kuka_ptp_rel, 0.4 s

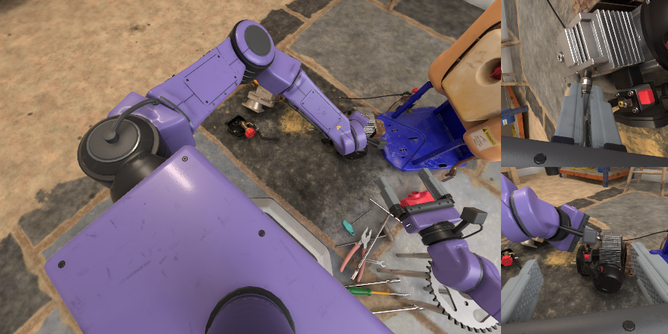R joints 112 62 29 126 107 -34 -18, 478 -114 305, 60 77 -20, 80 -59 11, 94. L joints 87 16 57 84 -132 -74 -143, 644 78 187, 80 13 -59, -60 4 -80, 9. Torso joints 114. Camera 92 39 805, 28 26 -92, 69 -73 0

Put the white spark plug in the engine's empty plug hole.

L: PTP_REL {A1 0.02, A2 -0.17, A3 -0.05, A4 -0.19, A5 0.20, A6 0.13, A7 -0.35}
L: GRIP(39.6)
